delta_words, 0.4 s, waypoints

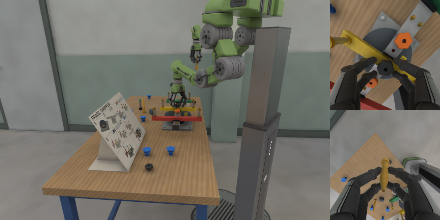R 263 203 1841, 0 100 0, 71 0 -71, 10, tips 19 -13 147, 18 13 146, -18 6 144, -18 -5 144. L 79 435 1337, 0 100 0, 89 0 46, 37, tips 18 26 146, 18 -27 147, -18 -26 147, -18 27 147. Base. Camera 572, -1 33 94, 100 2 0

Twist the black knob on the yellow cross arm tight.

R right 0 close 10t500511496i501484493m500492497r500508496 L up 11 away 2 cw 2t500500500i500500500m500500500r500500500 B500500500
